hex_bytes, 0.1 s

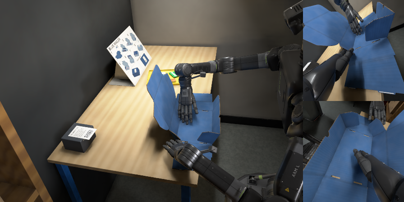R 161 815 1080, 38 90 22, -34 36 -87, 29, tips 55 104 74, 26 143 97, 5 153 102, -18 145 97, -40 123 85. L 57 844 742, -3 99 15, 25 16 -96, 29, tips 55 -104 75, 26 -142 97, 4 -154 102, -18 -145 98, -40 -123 85. Base. Camera 1649, -5 57 82, 100 9 0

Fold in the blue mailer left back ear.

8068007FE800800800D928008008008008008008008008008008008008008008008E880A7D27357EA78CB058008008008027F07FD800800800800800800800800800800800800
